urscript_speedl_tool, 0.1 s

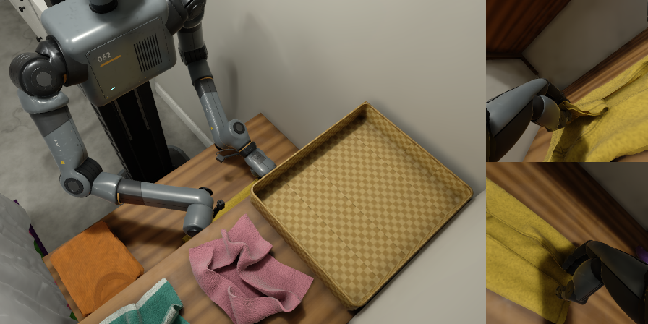R -78 1190 370, -29 89 35, 57 45 -69, 36, tips 17 20 124, 26 73 125, 6 73 125, -15 73 121. L 116 1175 567, 35 88 -34, -63 48 61, 0, tips 16 -47 120, 24 -58 125, 6 -57 124, -13 -51 121. Base. Camera 2010, 2 87 49, 100 -2 0

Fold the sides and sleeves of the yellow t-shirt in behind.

speedl(in_tool([0.000, 0.000, 0.000, 0.00, 0.00, 0.00]), a=5) # right
rq_move(160) # right
set_thumb([0.000, 0.000, 0.000]) # right
set_index([0.000, 0.000, 0.000]) # right
set_middle([0.000, 0.000, 0.000]) # right
set_ring([0.000, 0.000, 0.000]) # right
speedl(in_tool([0.007, 0.035, 0.021, 0.13, 0.03, -0.02]), a=5) # left
rq_move(255) # left
set_thumb([0.000, 0.000, 0.000]) # left
set_index([0.000, 0.000, 0.000]) # left
set_middle([0.000, 0.000, 0.000]) # left
set_ring([0.000, 0.000, 0.000]) # left
set_base([0.000, 0.000, 0.00])
